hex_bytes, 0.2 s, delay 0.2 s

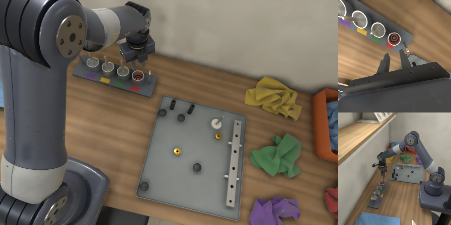R -48 653 457, 0 100 0, 86 0 51, 30. Base. Camera 812, 10 92 38, 99 -11 0

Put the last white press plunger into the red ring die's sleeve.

5B3977803800800800BB0800800800
